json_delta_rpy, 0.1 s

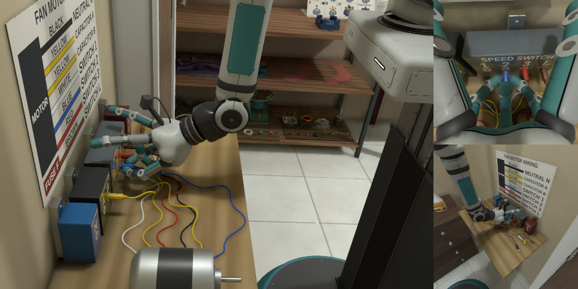R 639 136 51, 83 -3 -56, -47 -57 -67, 88, tips 0 -119 127, 112 -36 129, 7 15 145, 12 -17 93, -16 -4 144. Base. Camera 492 847 556, -4 -85 -53, -100 1 7

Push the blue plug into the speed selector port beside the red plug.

{"arm": {"position": {"x": 0.4, "y": 0.3, "z": 0.1}, "grip": 0.58, "middle": {"middle_x": 1.2, "middle_y": 1.0, "middle_z": 0.0}, "little": {"little_x": -1.5, "little_y": -0.5, "little_z": -0.2}}}
